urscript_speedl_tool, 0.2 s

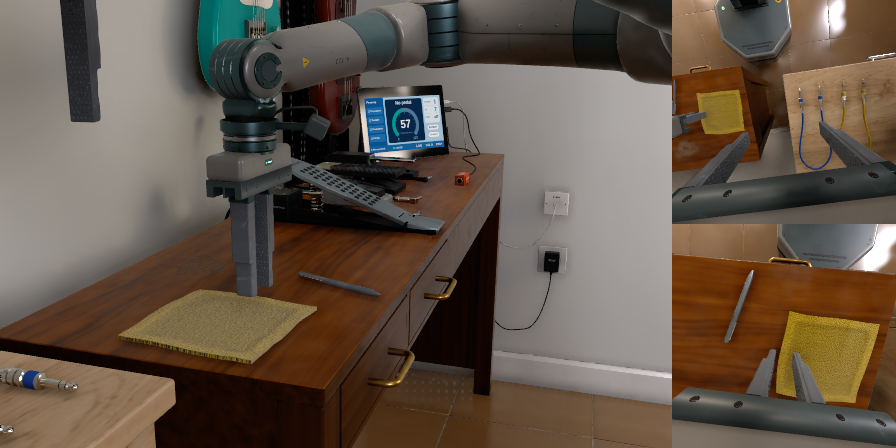R -102 290 865, 0 100 0, -38 0 -92, 30. L -237 55 563, 0 100 0, -32 0 -95, 128. Camera 1068, 0 24 97, 100 0 0

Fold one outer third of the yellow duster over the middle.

speedl(in_tool([0.001, 0.003, 0.045, 0.00, 0.00, 0.00]), a=5) # right
rq_move(195) # right
speedl(in_tool([0.000, 0.000, 0.000, 0.00, 0.00, 0.00]), a=5) # left
rq_move(0) # left
